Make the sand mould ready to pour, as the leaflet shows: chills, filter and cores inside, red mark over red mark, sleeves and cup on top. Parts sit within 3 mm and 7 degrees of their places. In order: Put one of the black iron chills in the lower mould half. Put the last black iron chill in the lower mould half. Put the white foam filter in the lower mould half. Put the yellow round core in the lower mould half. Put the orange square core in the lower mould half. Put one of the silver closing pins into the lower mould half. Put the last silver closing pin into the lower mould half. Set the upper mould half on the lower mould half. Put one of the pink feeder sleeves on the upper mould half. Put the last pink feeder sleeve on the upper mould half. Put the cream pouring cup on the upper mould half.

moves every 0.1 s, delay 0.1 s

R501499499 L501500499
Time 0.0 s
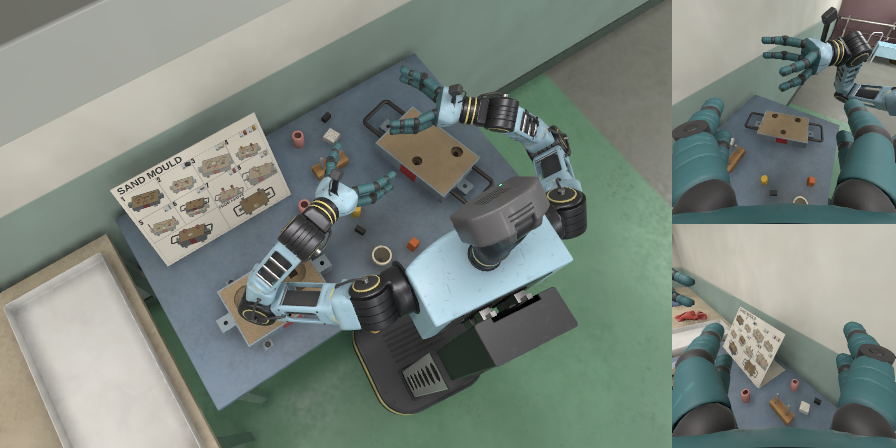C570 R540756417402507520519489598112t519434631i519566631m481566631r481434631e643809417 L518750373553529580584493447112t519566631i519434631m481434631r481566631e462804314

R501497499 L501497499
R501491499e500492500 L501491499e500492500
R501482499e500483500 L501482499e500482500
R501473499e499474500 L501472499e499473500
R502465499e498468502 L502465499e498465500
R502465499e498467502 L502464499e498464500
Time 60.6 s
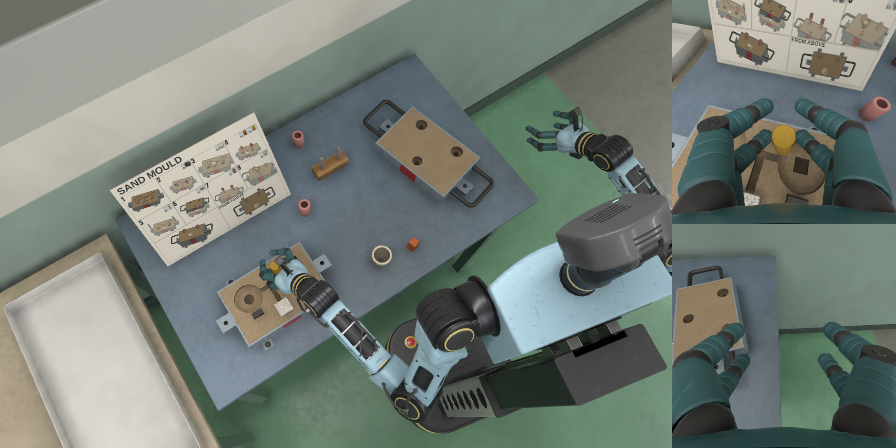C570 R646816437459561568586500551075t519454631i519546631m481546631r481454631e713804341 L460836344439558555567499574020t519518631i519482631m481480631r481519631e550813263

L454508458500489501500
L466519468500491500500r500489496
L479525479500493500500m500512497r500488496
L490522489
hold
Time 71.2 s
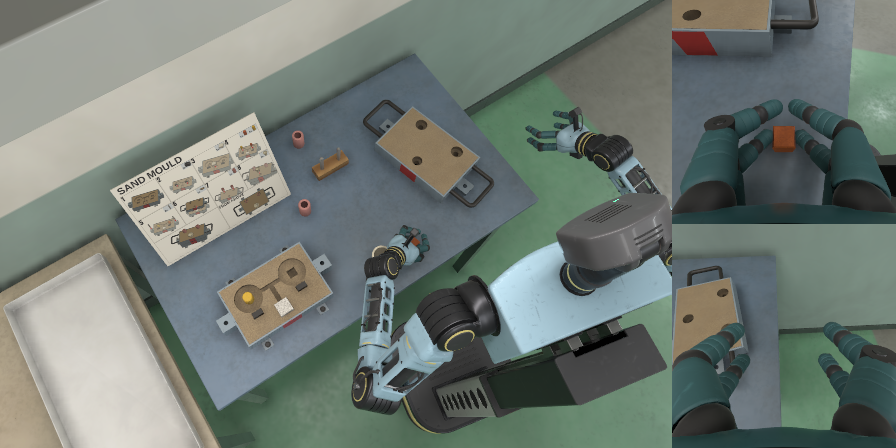C570 R646816437459561568586500551075t519454631i519546631m481546631r481454631e713804341 L562859371552563558574500433009t519513630i519489629m481482632r481519632e527807265

Lt500501500
Lm500505499r500495499
Lm500505499
L499491500500497500500m500506498r500494498
L497475500500494500500
L489460499500488500500
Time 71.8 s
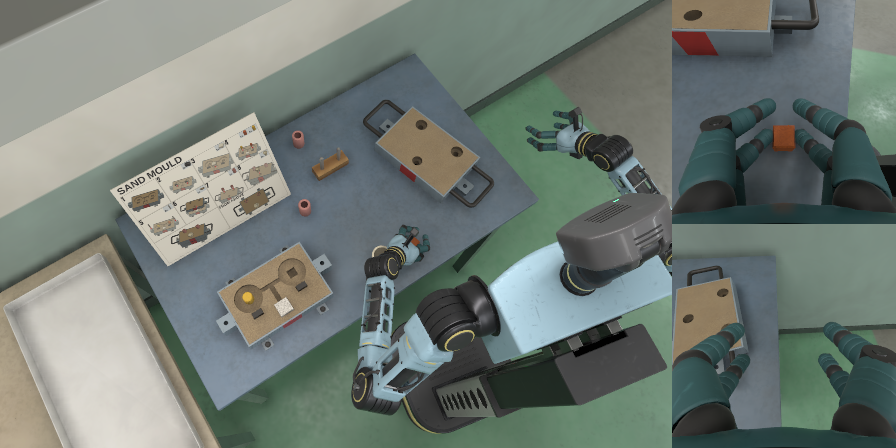C570 R646816437459561568586500551075t519454631i519546631m481546631r481454631e713804341 L562858371552563558575499434015t519516631i519485631m481482632r481518632e527807265

L478451497500483500500m500507497r500493498
L463453495500478500500
L450461493501476500500r500493497
L441472490501475500500m500508497r500492497
L436481488501475500500
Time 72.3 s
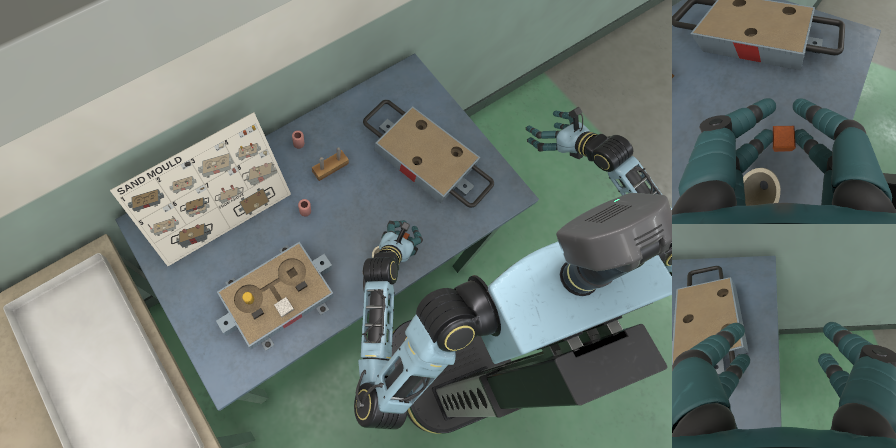C570 R646816437459561568586500551075t519454631i519546631m481546631r481454631e713804341 L550841370536563569589499454015t519516631i519484631m481482631r481518632e529803257

L434488485500475500500r500492497
L433492484500474501500m500509497r500491497
L433494482500474501500
L434495481500474501500
L434496480500474501500m500510497
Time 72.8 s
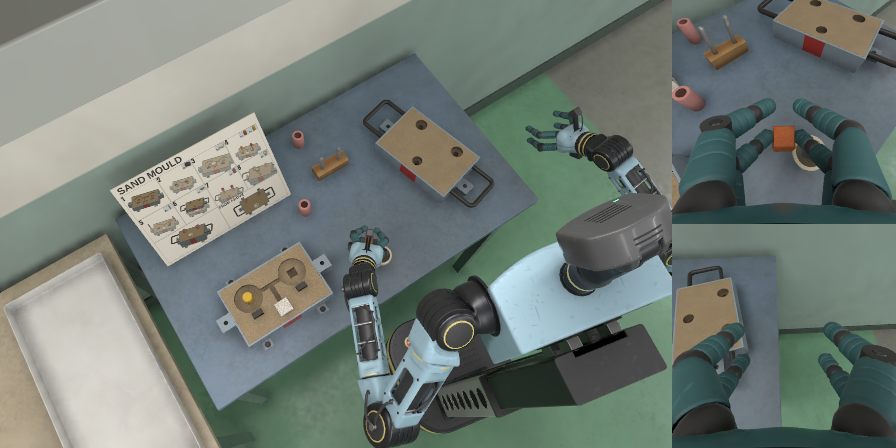C570 R646816437459561568586500551075t519454631i519546631m481546631r481454631e713804341 L524837364512563577599499485015t519516631i519484631m481482631r481518632e534798248

L435496480500474501500r500490496
L435496480500474501500m500511497
L435496480500474500500
L435497480500473500500r500489496
L434499480500473500500m500512496
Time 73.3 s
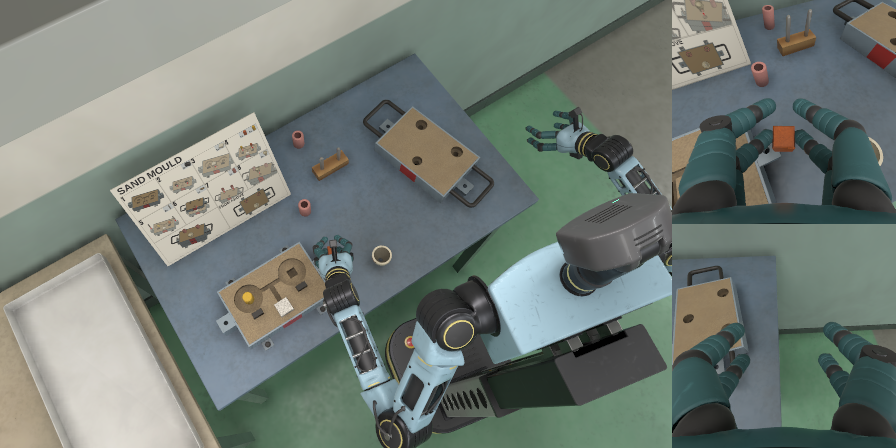C570 R646816437459561568586500551075t519454631i519546631m481546631r481454631e713804341 L499835357486563576598500518015t519516631i519484631m481482632r481518631e540799246

L437503481500474501500
L440510482500475501500r500488496
L451519485500478501500
L466527489500482501500m500513496
L481527493500488501500
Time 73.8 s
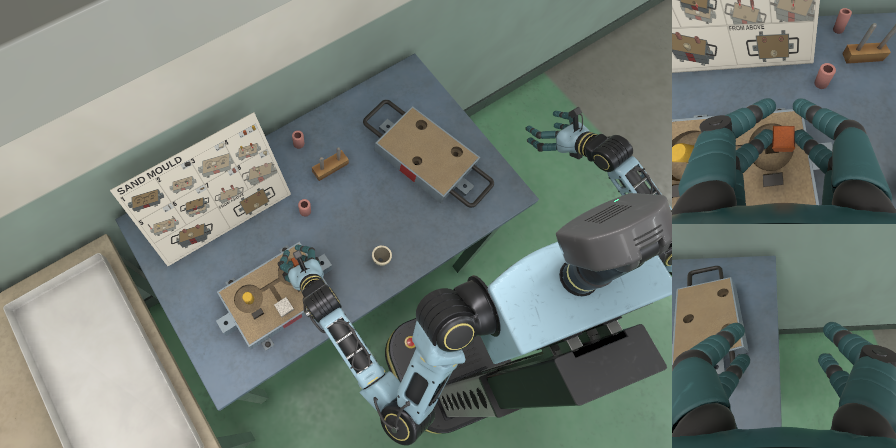C570 R646816437459561568586500551075t519454631i519546631m481546631r481454631e713804341 L476838350463563568588500548015t519516631i519484631m481482632r481518631e543805252

L492519496500493500500r500487496
Lm500514495
hold
L500501499r500486496
hold
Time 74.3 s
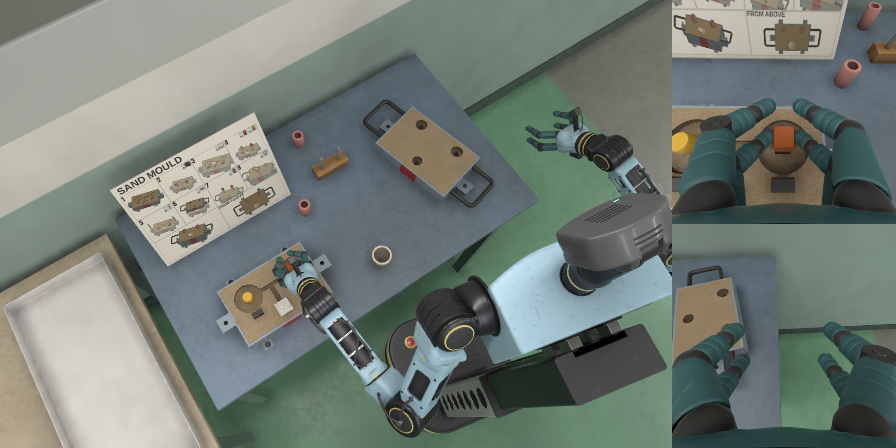C570 R646816437459561568586500551075t519454631i519546631m481546631r481454631e713804341 L472844349457563565584500555015t519516631i519484631m481482632r481518631e546809256

hold
Lm500515494r500485495
hold
L500502499r500485494
L501504499
L501506499m500516494r500484494
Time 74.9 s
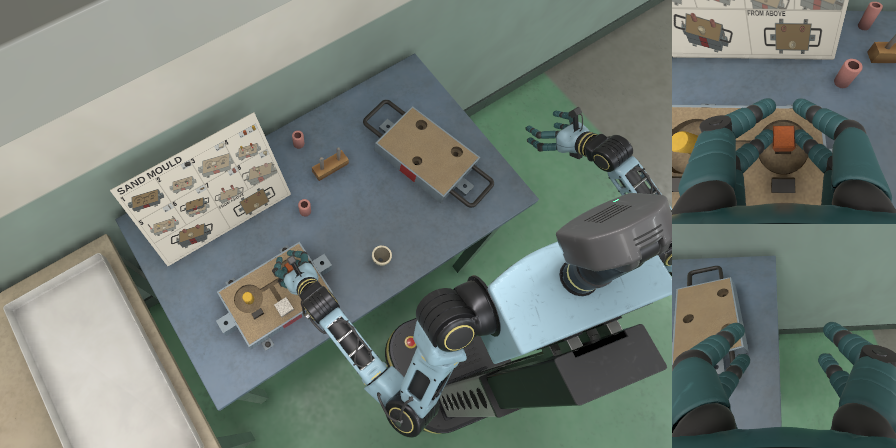C570 R646816437459561568586500551075t519454631i519546631m481546631r481454631e713804341 L472844349457563565583500555015t519516631i519484631m481483632r481518632e547809256

L501507499
L501508499500501500500
L501508499r500484493
L501508498m500517493
L500507499500501500500r500483493
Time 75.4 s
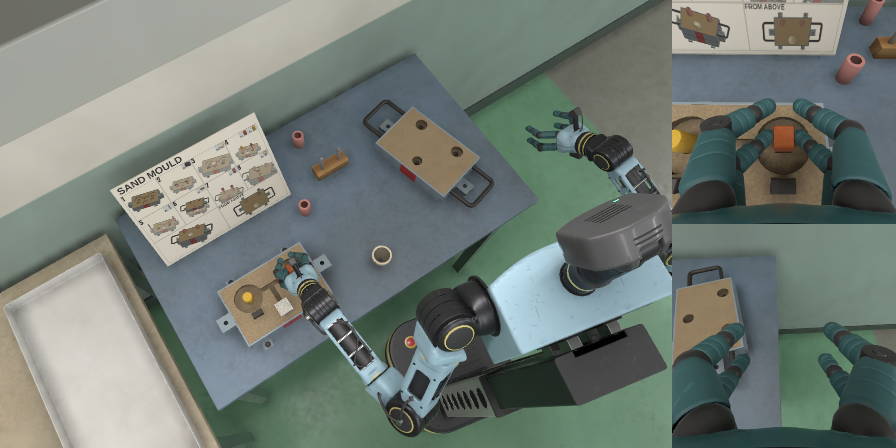C570 R646816437459561568586500551075t519454631i519546631m481546631r481454631e713804341 L472847349458563565584500555015t519516631i519484631m481483632r481517632e547809256

L500507499
L500507499
L500508499
L500508500m500518493
L500508500r500482493
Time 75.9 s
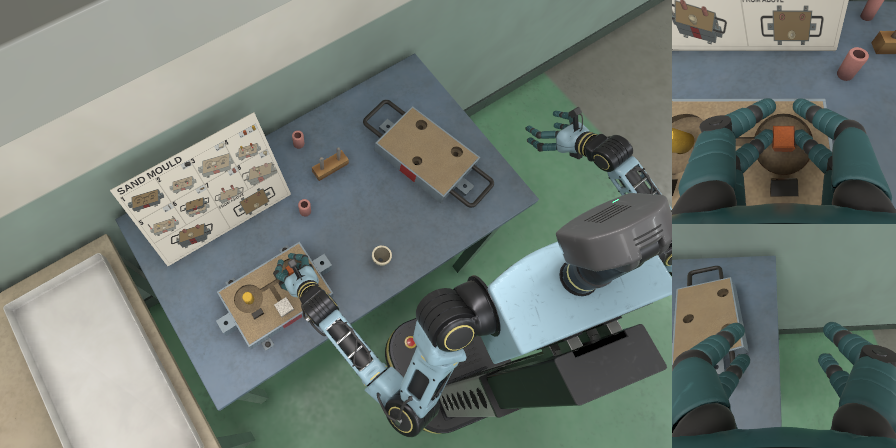C570 R646816437459561568586500551075t519454631i519546631m481546631r481454631e713804341 L472850348458563566584500554015t519516631i519484631m481483631r481517631e547809256

L500508500m500518492
L501507500
L501505500r500482492
Lm500519492
L500501499r500481492
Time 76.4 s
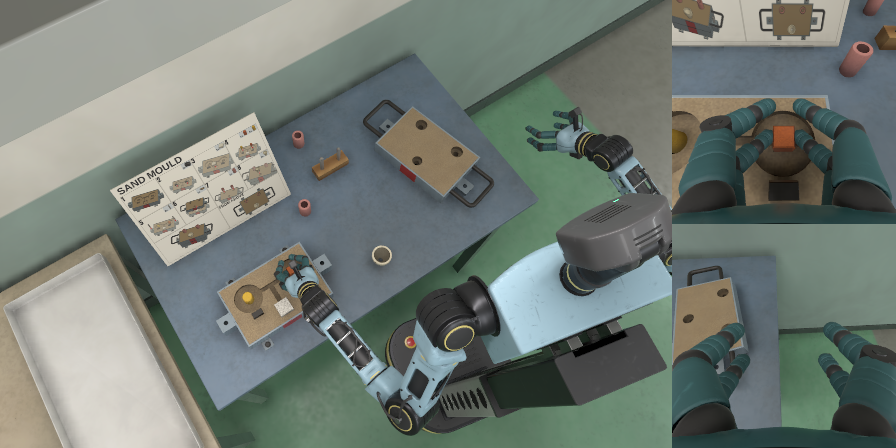C570 R646816437459561568586500551075t519454631i519546631m481546631r481454631e713804341 L472853349458563566584500554015t519516631i519484631m481483631r481517631e547809257

hold
hold
Lt500503500i500497500m500517492r500483492
Lt500515500i500485500m500504495r500496495
Lt500521500i500478500m500494497r500506497
Lt500517500m500490498r500510498
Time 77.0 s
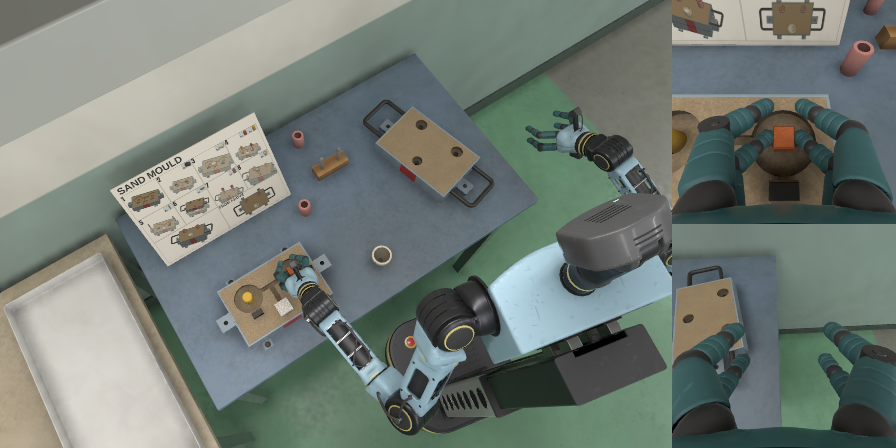C570 R646816437459561568586500551075t519454631i519546631m481546631r481454631e713804341 L472853349458563566584500554025t519521631i519480631m481482630r481518630e547809257

Lm500488500r500513500
Lm500486502r500514502
Lm500488502r500511502
Lr500508502
hold
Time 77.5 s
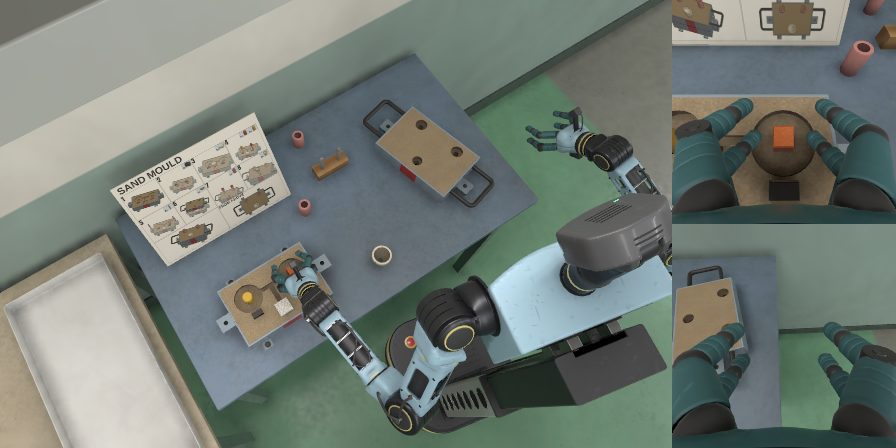C570 R646816437459561568586500551075t519454631i519546631m481546631r481454631e713804341 L472853349458563566584500554059t519538631i519462631m481466630r481534630e547809257

hold
L501483503t500495500i500505500m500505500r500495500e497498497
L503468509501501501500r500495500
L508460525501502501500t500495500i500505500r500495500
L513464541502504501500t500495500i500505500m500505500r500495500
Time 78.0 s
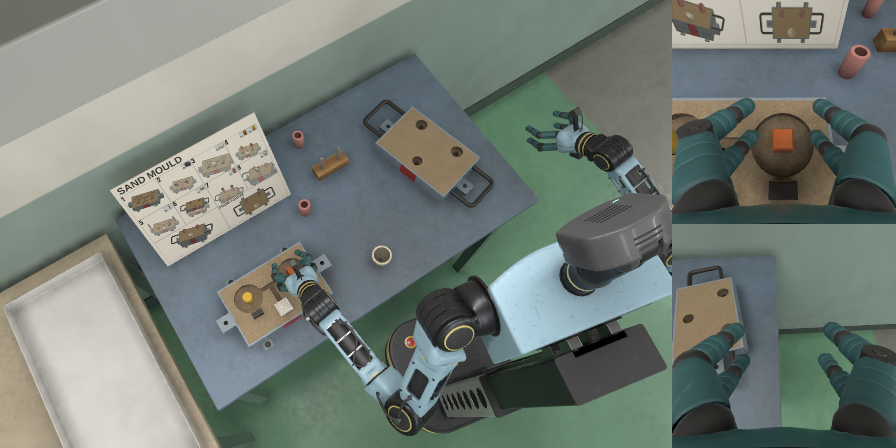C570 R646816437459561568586500551075t519454631i519546631m481546631r481454631e713804341 L472850349458563566584500554053t519534631i519465631m481466631r481534631e546809256

L517474556503505501500t500498500i500502500m500502500r500498500
L519483564503505502500t500494499i500509499m500509499r500491499
L521489568503505502500t500497499i500504500m500503500r500496499
L521492570503505502500t500492498i500511498m500510498r500489497
L522494570504505501500t500501501i500498501m500498501r500502501
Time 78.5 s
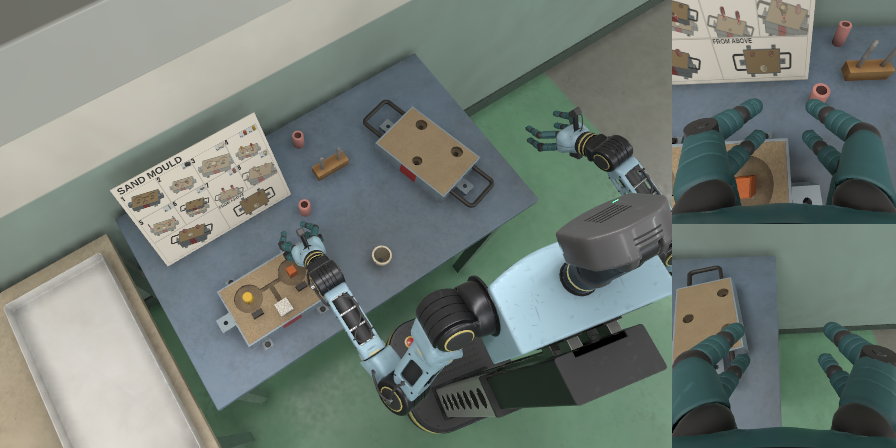C570 R646816437459561568586500551075t519454631i519546631m481546631r481454631e713804341 L478840370461560570587500549039t519528631i519473631m481473630r481527631e543815269

L522495570504505501500t500503501i500497501r500504501
L522496570504505502500i500495501e496508553
L523496570503505502500
L522496569503505502500
L522496569503506501500
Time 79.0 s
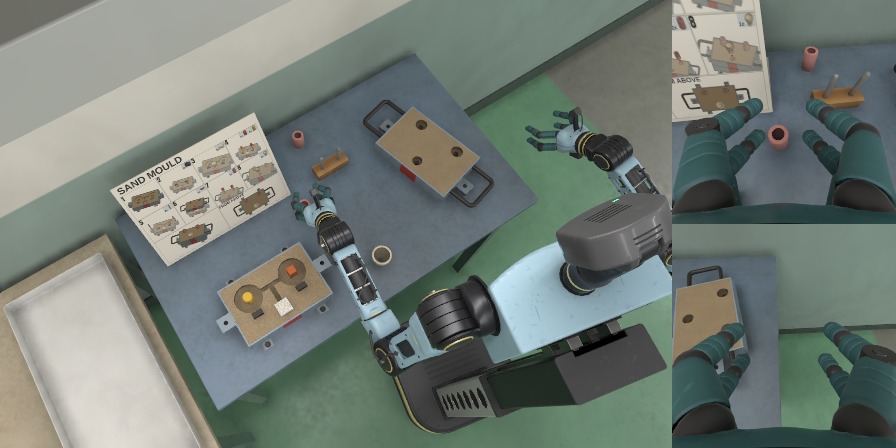C570 R646816437459561568586500551075t519454631i519546631m481546631r481454631e713804341 L486838397464556574590500544041t519529631i519472631m481472631r481529631e541820289

L521498566504505501500
L519501562503505501500
L514506552503504501500
L510511541502503501500
L505510525
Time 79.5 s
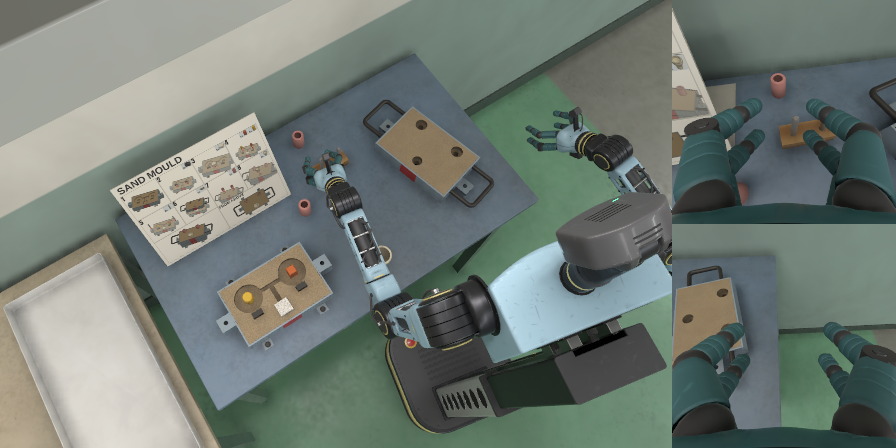C570 R646816437459561568586500551075t519454631i519546631m481546631r481454631e713804341 L493838423468553578592500538042t519529631i519471631m481471631r481529631e541818310

L503507512
L501503503501501500500
hold
L500500499
hold
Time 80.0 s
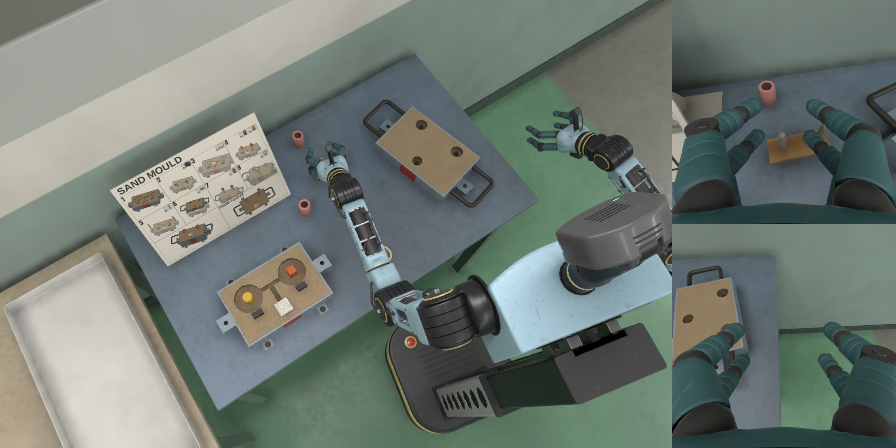C570 R646816437459561568586500551075t519454631i519546631m481546631r481454631e713804341 L494841429469552580593500536042t519529631i519471631m481471631r481529631e541817315

hold
hold
L498509501t500495500i500505500m500505500r500495500
L497518503
L496524505t500495500i500505500m500505500r500495500
L496524505t500495500i500505500m500505500r500495500
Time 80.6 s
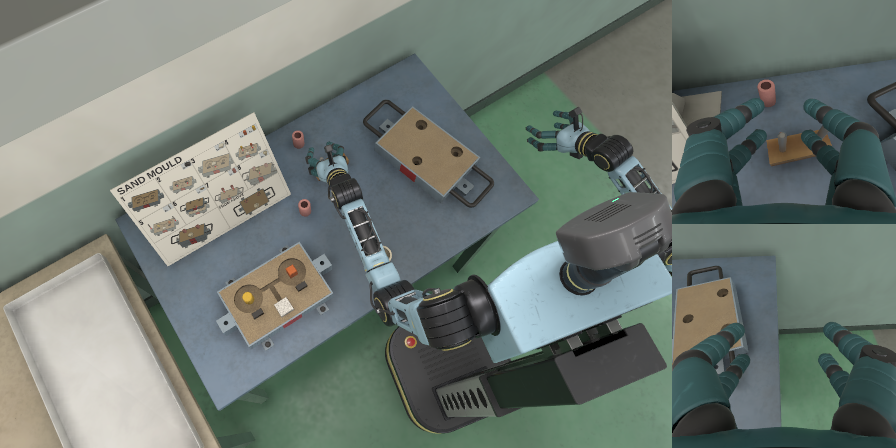C570 R646816437459561568586500551075t519454631i519546631m481546631r481454631e713804341 L494843430469552580593500536035t519525631i519474631m481474631r481526631e541816315

L497517503t500499500i500502500m500502500r500499500
Lt500495499i500508498m500508498r500493498
Lt500498500i500502500m500502500r500498500
L500500499t500496499i500506499m500507499r500494499
Lt500500501i500499501m500499501r500500501
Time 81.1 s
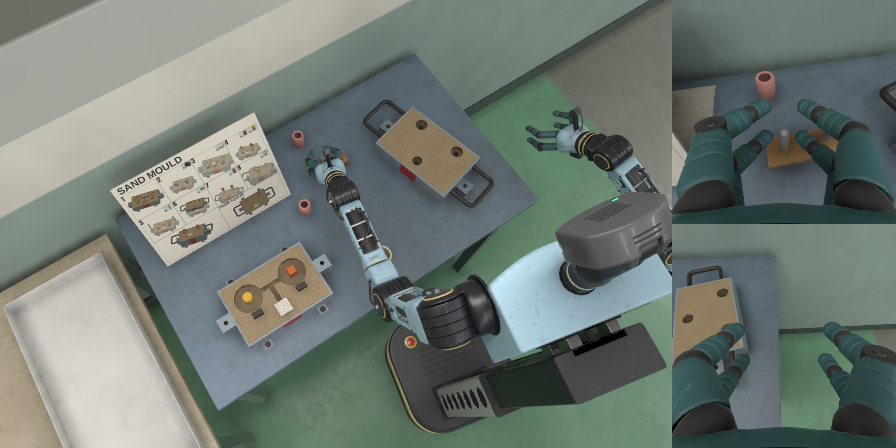C570 R646816437459561568586500551075t519454631i519546631m481546631r481454631e713804341 L493849432469551580593500536022t519520631i519481630m481481630r481520630e540816317

Lr500501501
Lt500496501i500504501m500504501r500497501
Lt500494500m500505500r500496500
Lt500494500i500505500m500506500r500495500
Lt500496500i500504500m500504500r500495500
Lt500496499i500505499m500505499r500496499
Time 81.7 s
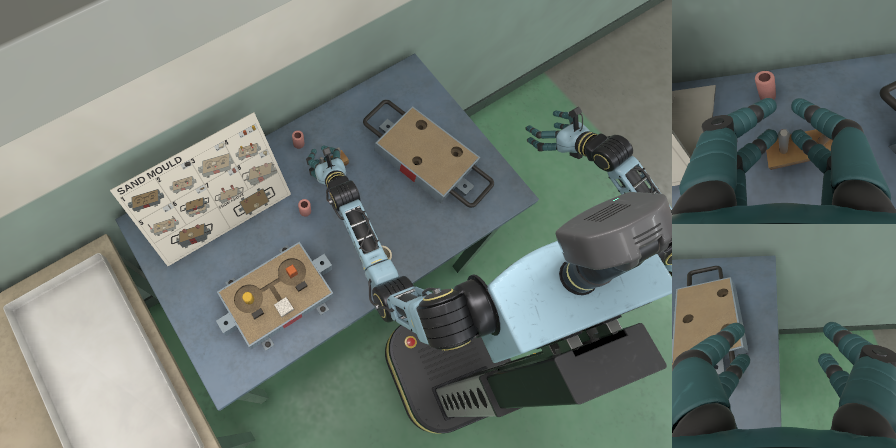C570 R646816437459561568586500551075t519454631i519546631m481546631r481454631e713804341 L493849432469551580593500536012t519514632i519486631m481486631r481515631e540815317

Lt500493497i500510496m500509496r500491497
Lt500499500i500501500m500501500r500497500
Lt500502501
Lr500497500
hold
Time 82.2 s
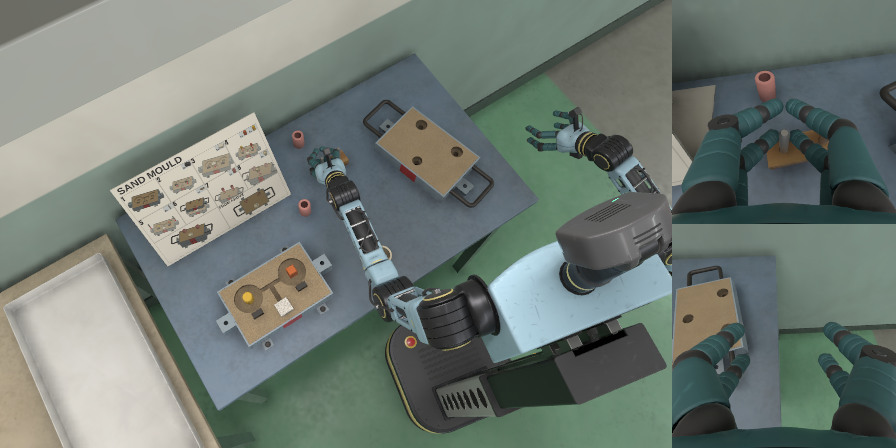C570 R646816437459561568586500551075t519454631i519546631m481546631r481454631e713804341 L493849432469551580593500536003t519510631i519491630m481487632r481513632e540815317

Lm500502499r500497499
Lm500503499r500497499
hold
L500496499r500496499
L500481499m500504499
L499463497m500504498e496499498
L493450487500496500500e497502492
L487447474500493500500m500505498r500496498e499504486
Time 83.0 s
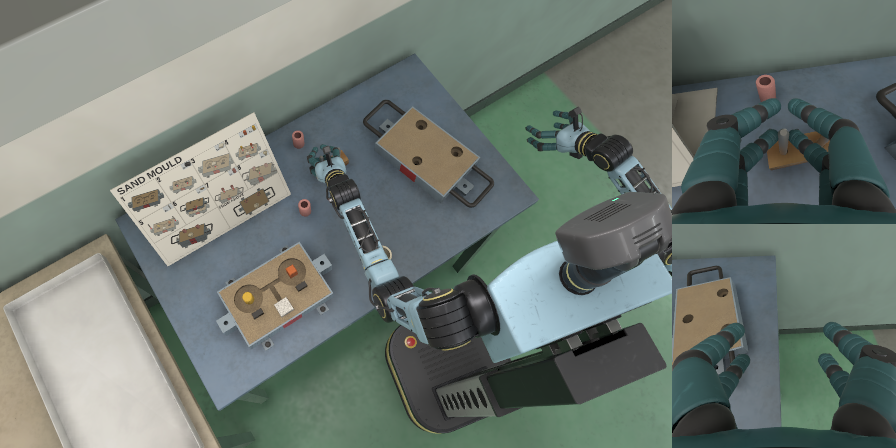C570 R646816437459561568586500551075t519454631i519546631m481546631r481454631e713804341 L493845432469552580593500536006t519511631i519489631m481487632r481512632e540816317

L478457457500490500500
L472470445500488500500
L467483437500487500500
L465491433500487500500m500505498r500495498
L464495432500487500500
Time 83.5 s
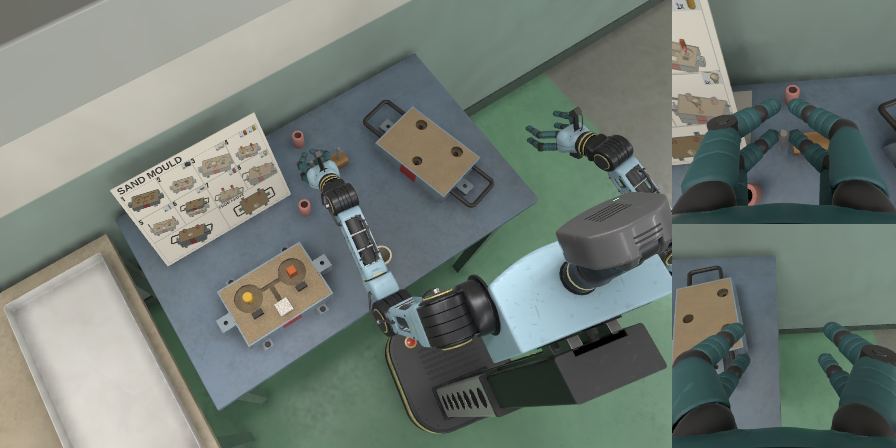C570 R646816437459561568586500551075t519454631i519546631m481546631r481454631e713804341 L485830417460552576588500547006t519511631i519489631m481487631r481512631e541818308

L464496431500487500500m500506498
L464496432500486500500e504502461
L464497431500486501500e504501462
L464497431500486501500m500506498e504499463
L464497431500487501500
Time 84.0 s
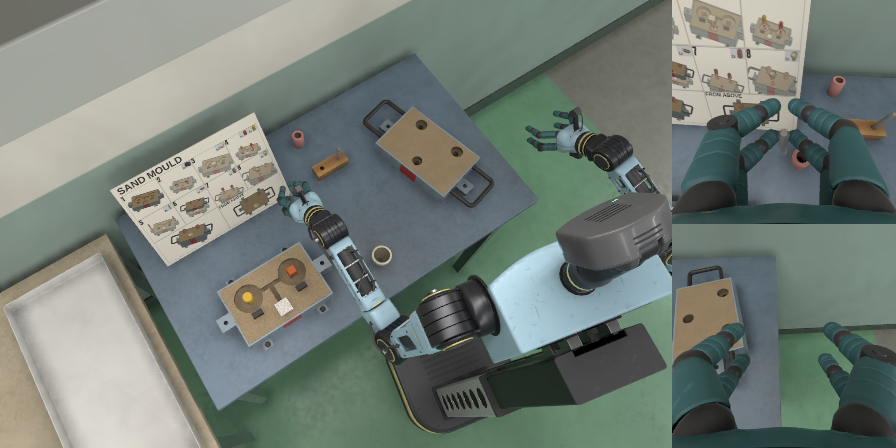C570 R646816437459561568586500551075t519454631i519546631m481546631r481454631e713804341 L472828391448552568579500561006t519511631i519489631m481488631r481512631e543820293

L464497431500487500500r500494498
L465498431500487500500
L464498431499486500500m500507498
L465497431499486500500
L464497431500486500500e502493474
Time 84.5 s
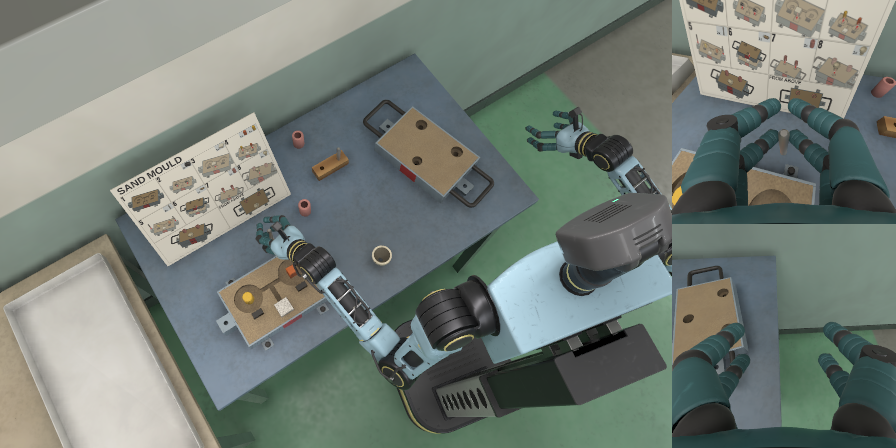C570 R646816437459561568586500551075t519454631i519546631m481546631r481454631e713804341 L458827364437551558568500573006t519511631i519489631m481488631r481512631e544819279

L465497431500486500500e501492474
L465497431500486500500r500493498
L465497431500487501500
L465498432500487501500m500507497r500493497
L465501433499487501500
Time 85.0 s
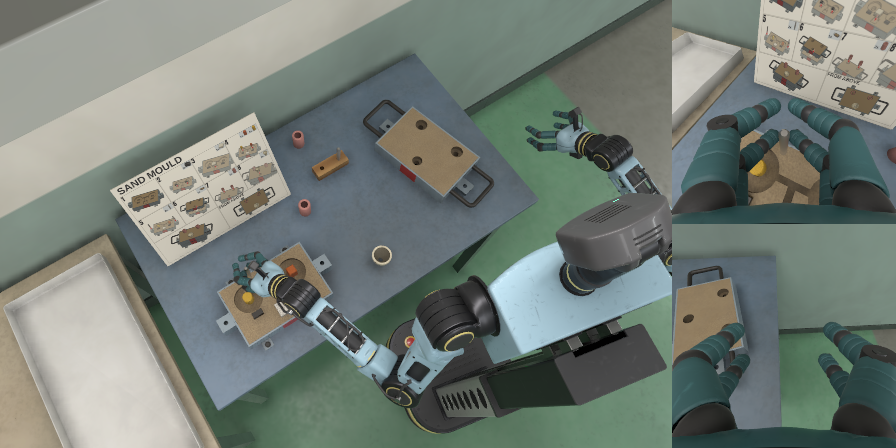C570 R646816437459561568586500551075t519454631i519546631m481546631r481454631e713804341 L444826338428552546554499584006t519511631i519489631m481488631r481512632e545816270

L467507436499487500500r500493497
L471514442499487500500
L479523457500489500500r500492497e501499496
L487529472500492500500e504502501
L494524486
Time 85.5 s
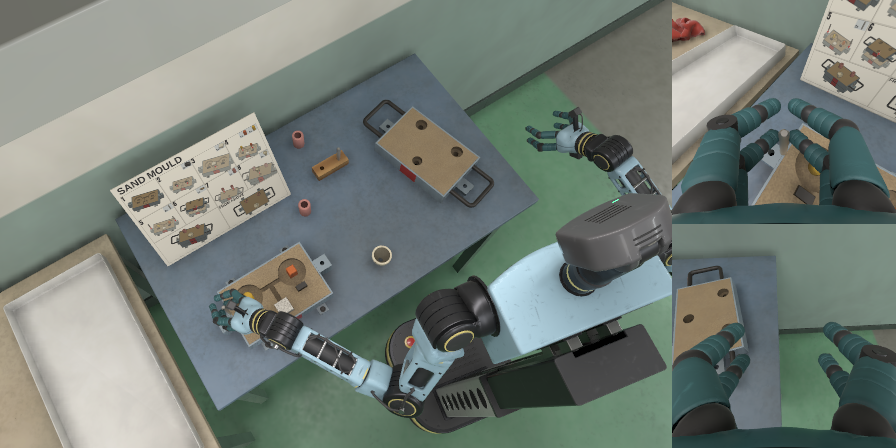C570 R646816437459561568586500551075t519454631i519546631m481546631r481454631e713804341 L432830314421552534540500592006t519511631i519489631m481488631r481512631e544814265

L498515493m500508497
hold
hold
hold
Lr500491497
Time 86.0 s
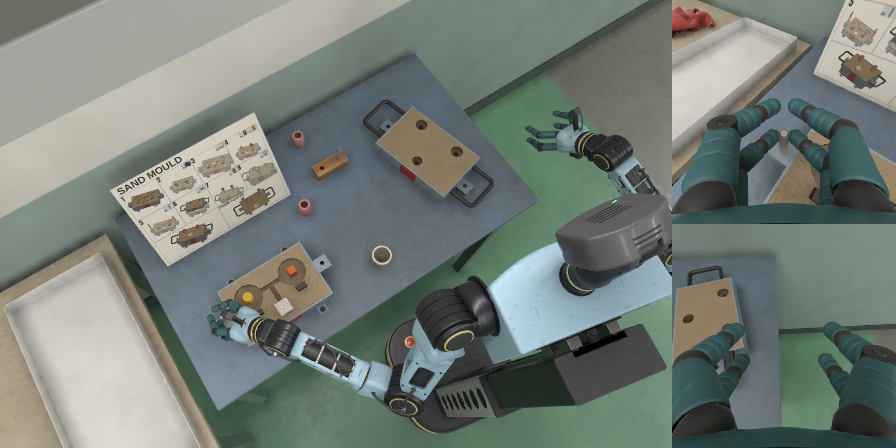C570 R646816437459561568586500551075t519454631i519546631m481546631r481454631e713804341 L430836311420552531536500593006t519511631i519489631m481488631r481512631e545814266

hold
L499500501
L496500502
L495501502
L496502501
L498503500r500491496
L500505500m500509496
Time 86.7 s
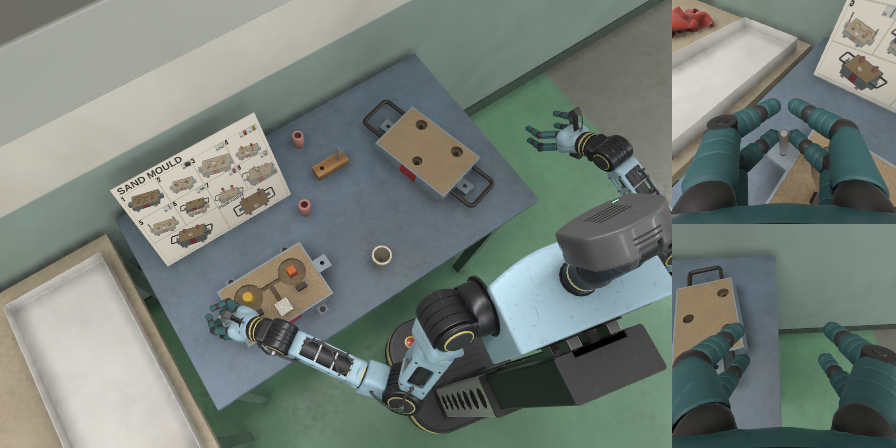C570 R646816437459561568586500551075t519454631i519546631m481546631r481454631e713804341 L429837311420552531536500593006t519511631i519489631m481488631r481512631e544814266

L501506499
L501507499
L501507499
L500507500
L500507500
